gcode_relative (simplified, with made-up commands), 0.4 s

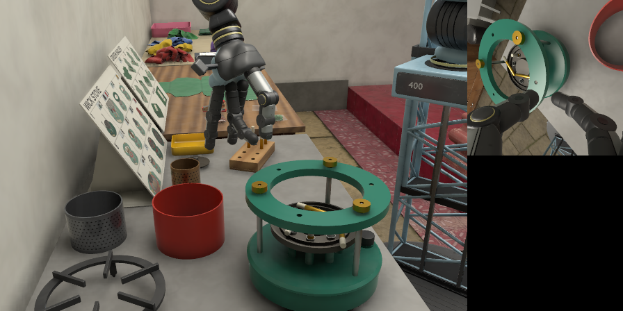R 673 -155 239, 13 50 -85, -9 -85 -51, 17, tips 0 -21 175, 30 125 156, 0 19 178, -30 125 157. Base. Camera 1301 381 540, -66 -64 -39, -68 73 -3

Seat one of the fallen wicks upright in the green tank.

G91 G1 X-3.7 Y-16.1 Z-11.3 A9.1 B14.2 C-18.9 S16.9
